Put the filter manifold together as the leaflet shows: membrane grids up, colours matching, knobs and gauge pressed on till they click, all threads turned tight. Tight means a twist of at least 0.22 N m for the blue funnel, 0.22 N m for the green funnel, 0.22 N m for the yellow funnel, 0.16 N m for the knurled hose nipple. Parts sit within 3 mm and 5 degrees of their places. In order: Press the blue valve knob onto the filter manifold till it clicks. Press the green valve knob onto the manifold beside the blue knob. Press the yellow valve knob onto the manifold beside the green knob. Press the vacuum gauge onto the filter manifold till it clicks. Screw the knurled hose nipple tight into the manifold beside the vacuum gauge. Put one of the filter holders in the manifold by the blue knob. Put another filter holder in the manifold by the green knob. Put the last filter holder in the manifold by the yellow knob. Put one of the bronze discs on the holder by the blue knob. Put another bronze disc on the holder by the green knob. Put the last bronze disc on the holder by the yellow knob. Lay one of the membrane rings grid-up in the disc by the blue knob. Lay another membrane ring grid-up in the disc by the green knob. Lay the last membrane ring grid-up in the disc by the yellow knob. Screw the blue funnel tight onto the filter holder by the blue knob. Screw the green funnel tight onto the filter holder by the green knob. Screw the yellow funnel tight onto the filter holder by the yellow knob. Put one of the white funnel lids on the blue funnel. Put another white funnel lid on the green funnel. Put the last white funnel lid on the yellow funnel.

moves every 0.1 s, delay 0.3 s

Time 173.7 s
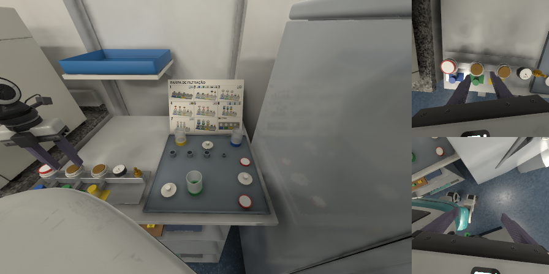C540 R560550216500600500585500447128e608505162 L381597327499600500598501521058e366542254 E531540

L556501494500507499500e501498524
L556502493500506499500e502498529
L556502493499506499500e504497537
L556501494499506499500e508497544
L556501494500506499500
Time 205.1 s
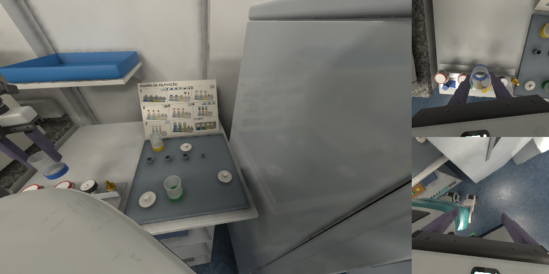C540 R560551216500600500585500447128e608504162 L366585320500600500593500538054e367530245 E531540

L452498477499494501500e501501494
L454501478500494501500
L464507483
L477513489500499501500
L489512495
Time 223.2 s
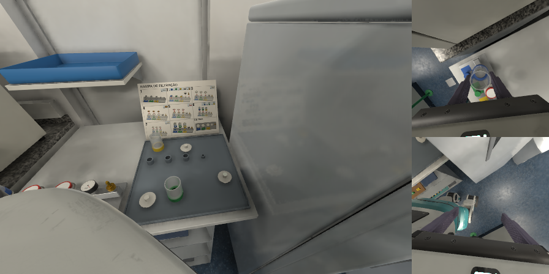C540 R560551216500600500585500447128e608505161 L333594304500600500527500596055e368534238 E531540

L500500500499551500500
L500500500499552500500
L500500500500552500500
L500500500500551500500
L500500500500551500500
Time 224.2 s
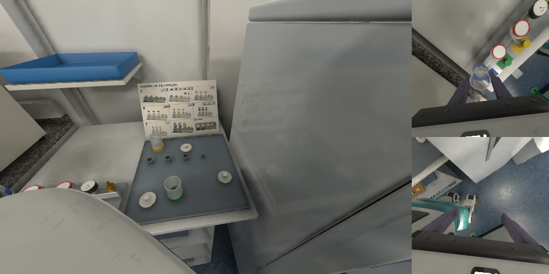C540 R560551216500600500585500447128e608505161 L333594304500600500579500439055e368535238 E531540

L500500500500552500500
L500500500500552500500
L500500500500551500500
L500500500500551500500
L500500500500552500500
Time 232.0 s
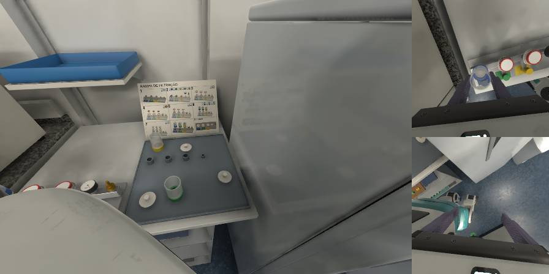C540 R560551216500600500585500447128e608505162 L333594304500600500600500491055e368534238 E531540

L500500500500542500500
L500500500500533500500
L500500500500529500500
L500500500500526500500
L500500500500517501500
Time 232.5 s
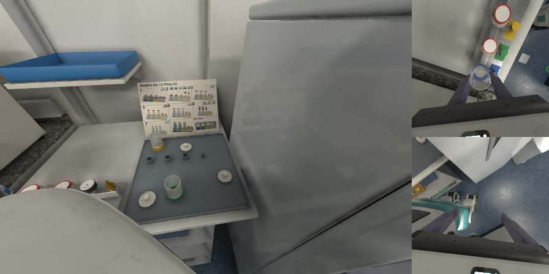C540 R560550216500600500585500447128e608504162 L333593304500600500554500416055e368534238 E531540

hold
hold
L500500500500488500500
L500500500500476500511
L500500500500482500500
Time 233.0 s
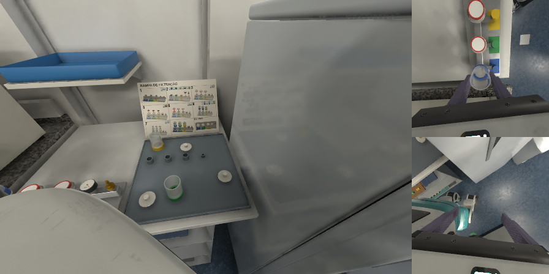C540 R560550216500600500585500447128e608504162 L333593304500600500522500402055e368534238 E531540

hold
L500500500500499500500
hold
hold
L500498500
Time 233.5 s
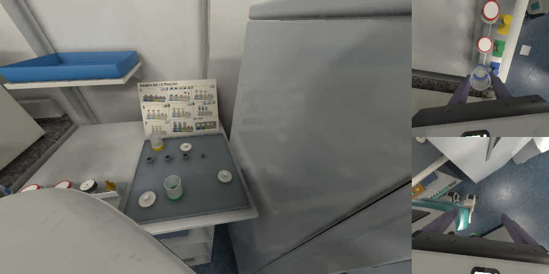C540 R560550216500600500585500447128e608504162 L333593304500600500544500410055e368534238 E531540

L500486500
L502473500
L512466503500500500503
L524467506500499500500e500492501
L537478509499493500500e500496500
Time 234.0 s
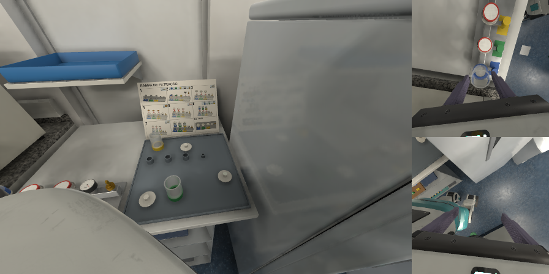C540 R560550216500600500585500447128e608504162 L333587304500600500544500410066e368531238 E531540

L547492512500487500500e501497497
L552502513500485499500e501499497
L553506513500486499500e499503503
L553508513500488499500e498503507
L553508514500488499500
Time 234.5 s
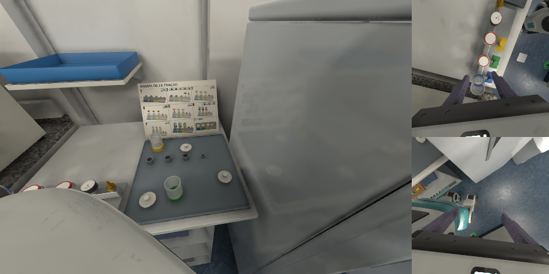C540 R560551216500600500585500447128e608505162 L351579309499600500555501417069e369529238 E531540

L553508514500488499500
L553509513500488498500
L553509513500488498500
L554508513500488499500
L554508512500488499500
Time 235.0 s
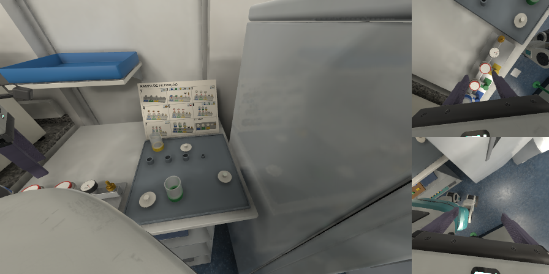C540 R560551216500600500585500447128e608505162 L379582315499600500573501432069e368529242 E531540

L554508510500488499500e498502536
L554508509500488499500
L554508507500487499500
L554508504500487499500
L554508502500488499500
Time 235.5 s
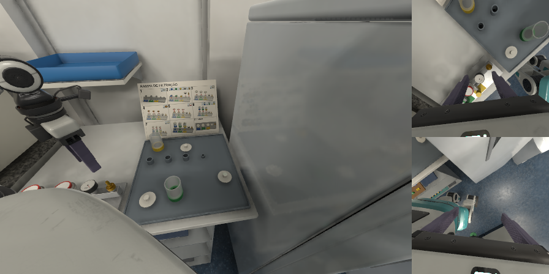C540 R560551216500600500585500447128e608505162 L412587322499600500588501452069e367528263 E531540

L554508499500489499500
L554508497500489499500
L553508493501489499500
L553508490500488499500
L552509489500487499500
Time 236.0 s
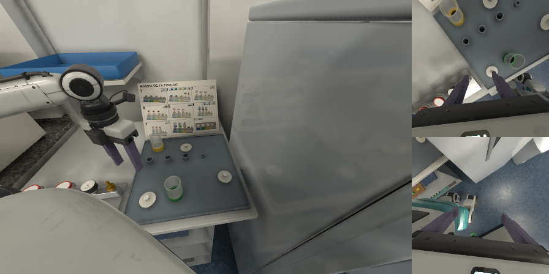C540 R560551216500600500585500447128e608505162 L441592322499600500596501473069e374533291 E531540

L548512488500487499500
L536516490500492499500e530514529
L523519493
L511514497500499499500
L503507499
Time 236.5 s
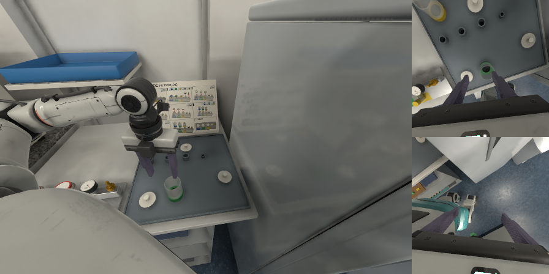C540 R560551216500600500585500447128e608505161 L467598316499600500600501493069e393544316 E531540

L500503501
L499501500
hold
hold
hold
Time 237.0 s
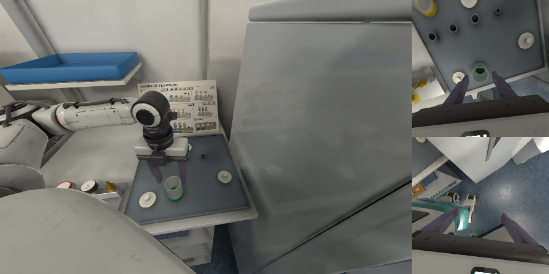C540 R560551216500600500585500447128e608505162 L470602315500600500600500494069e395546317 E531540

L500511500
L499522500
L499524501
L500521501
L500512500
L500504499
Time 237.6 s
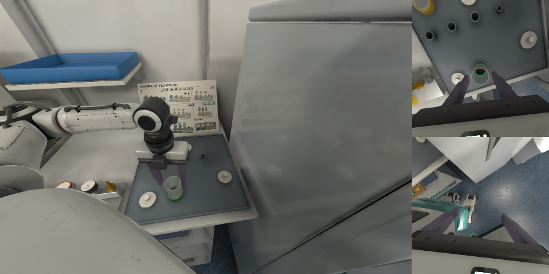C540 R560551216500600500585500447128e608505162 L469607315500600500600500494069e394547316 E531540

hold
L500500500500500500460
L500500501500500500460
L500500500500500500460
hold
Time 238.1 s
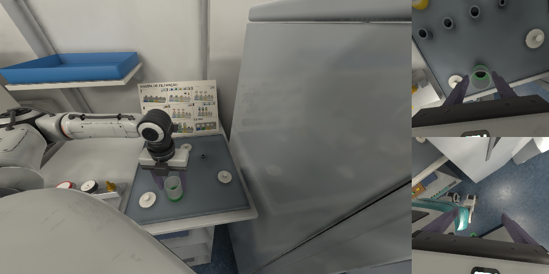C540 R560551216500600500585500447128e608505162 L469613315500600500600500494069e394549316 E531540

L500500500500500500460
L500500500500500500490
L500500500500500500490
L500500500500500500490
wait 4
L500486501
L499471501
L494459501
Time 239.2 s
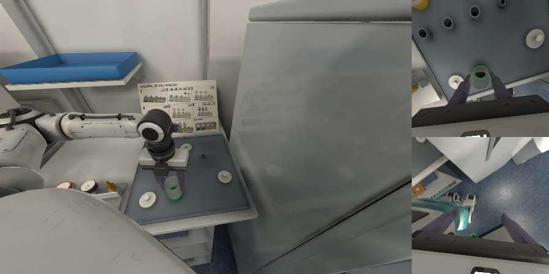C540 R560551216500600500585500447128e608505162 L469613315500600500600500494055e394549316 E531540

L487453501
L475455503500497501500
L464464505500494501500
L454478506499493500500
L447490506499493500500
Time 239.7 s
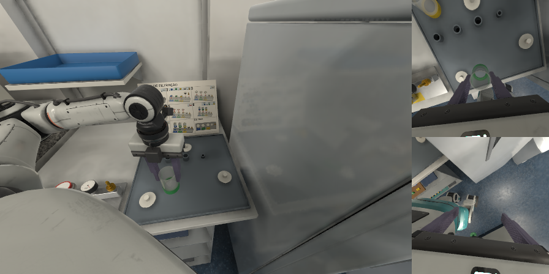C540 R560551216500600500585500447128e608505161 L466596316501600500600499494055e392544315 E531540

L445497503500493501500e465483439
L445500500500493501500e473486437
L445500498500493501500e480490438
L445499496500492501500
L445499495500491501500
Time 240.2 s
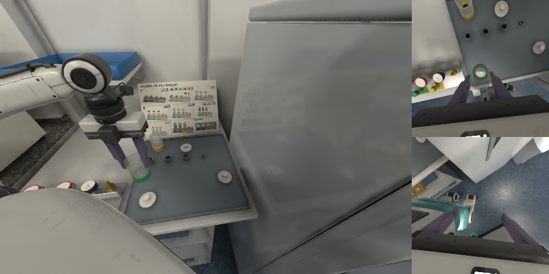C540 R560551216500600500585500447128e608505162 L442586318501600500600500506055e373533290 E531540

L445500493500491501500
L446500492500491501500
L446499492500492501500e502502459
L445499492500492501500e504503467
L445500491500492501500e505501471
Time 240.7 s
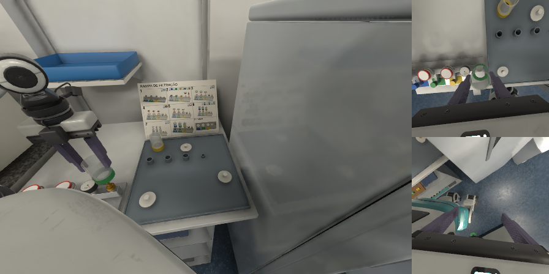C540 R560551216500600500585500447128e608505162 L412585316501600500598499521055e366528257 E531540

L445500491500492501500e505500476
L446499491500492501500e504502482
L447500491500492501500
L449501491500492502500
L458505493500494502500
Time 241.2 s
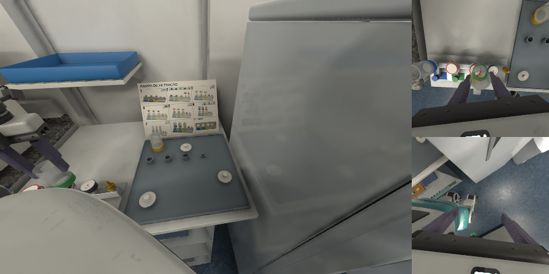C540 R560551216500600500585500447128e608505162 L379585311501600500593499537055e369529237 E531540

L470508496500496501500
L485507499
L495504500
L500502500
hold
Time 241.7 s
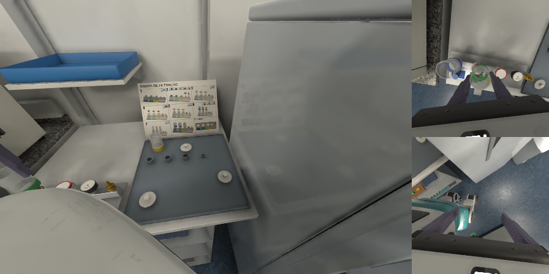C540 R560551216500600500585500447128e608505162 L357588308501600500588499547055e369530234 E531540

hold
hold
hold
L501503500
L501506500
L500507500
